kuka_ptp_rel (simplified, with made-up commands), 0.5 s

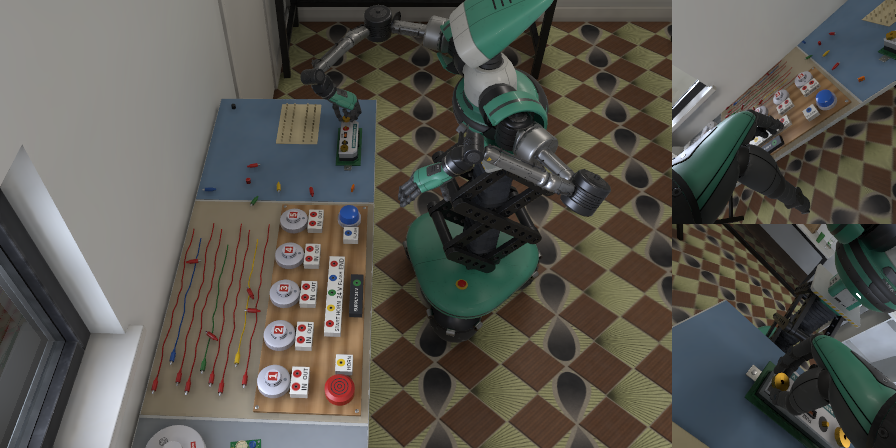R joints 100 39 -95 81 120 -111 -127, 456 -190 70, 0 -1 -100, -99 10 0, 20, tips 15 28 125, 24 62 126, 7 64 127, -10 40 66, -22 39 59. L joints 99 110 -60 128 105 -77 7, 359 376 245, 0 0 -100, -97 26 0, 96, tips 15 12 123, 21 -106 124, 4 -106 125, -13 -107 122, -28 -104 102. Torso joints 221. Base. Camera 788 1503 1563, -10 -63 -77, -98 20 -4

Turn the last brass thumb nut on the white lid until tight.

R: PTP_REL {A1 -0.44, A2 8.26, A3 1.05, A4 4.01, A5 5.92, A6 13.04, A7 22.61}
R: GRIP(3.6)
R: SET_thumb({thumb_x 1.6, thumb_y 14.2, thumb_z -4.3})
R: SET_index({index_x -1.2, index_y -9.1, index_z -2.5})
R: SET_middle({middle_x -0.5, middle_y -9.7, middle_z -3.5})
R: SET_ring({ring_x 0.1, ring_y -0.1, ring_z -5.6})
R: SET_little({little_x 1.3, little_y -0.1, little_z -3.9})
L: PTP_REL {A1 0.08, A2 0.08, A3 0.07, A4 0.05, A5 0.09, A6 -0.06, A7 -0.01}
